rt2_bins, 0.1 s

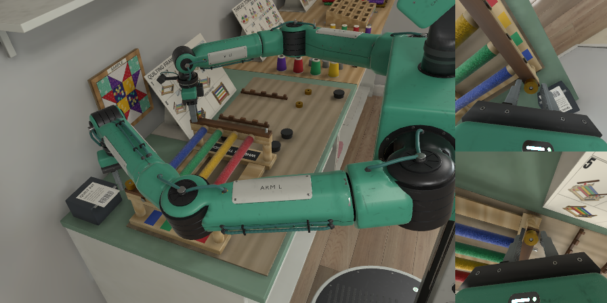R 752 -195 975, 0 0 -100, 40 -92 0, 41. L 779 174 976, 0 -1 -100, 74 67 0, 41. Base. Camera 159 780 1677, 35 -71 -61, -92 -37 -10

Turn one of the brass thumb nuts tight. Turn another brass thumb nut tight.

0 128 128 128 128 128 84 252 128 128 128 128 128 84 253 128 128 128
